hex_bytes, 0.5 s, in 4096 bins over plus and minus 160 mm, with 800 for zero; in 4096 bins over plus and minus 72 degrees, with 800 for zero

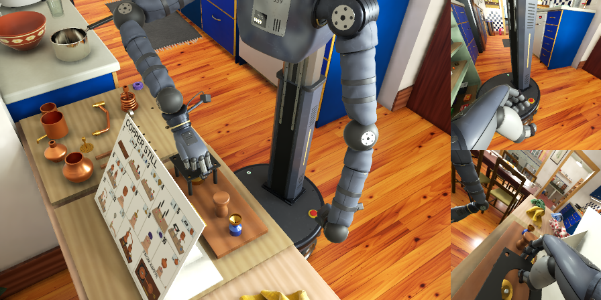R -71 847 788, 8 100 -5, 52 -9 -85, 20, tips 13 29 124, 23 64 125, 5 65 125, -10 43 56, -22 42 51. L 404 1174 853, 55 79 29, 48 -1 -88, 37, tips 15 -21 124, 21 -72 126, 4 -73 125, -13 -73 121, -28 -75 109. Base. Camera 1758, 0 70 72, 100 0 0

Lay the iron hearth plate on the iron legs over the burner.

7FA7E18767F17FC82CF158008008008008008008008008008008008008008008008008008008008008009C5800800800800800800800800800800800800800800800800800800
